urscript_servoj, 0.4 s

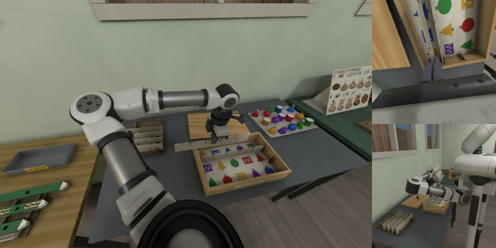R joints -52 107 81 126 71 87 0, 603 -90 144, 0 2 -100, -97 -26 0, 2. Torso joints 626. Base. Camera 252 6 581, 71 5 -70, 8 -100 0
servoj([-0.9009, 1.8704, 1.4219, 2.2028, 1.2461, 1.5256, -0.0077])
rq_move(251)
set_torso([0.626])
set_base([0.000, 0.000, 0.0000])

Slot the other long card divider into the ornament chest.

servoj([-0.6420, 1.8938, 1.4345, 2.2151, 1.2323, 1.4903, -0.2828])
rq_move(255)
set_base([0.000, 0.000, -0.0001])
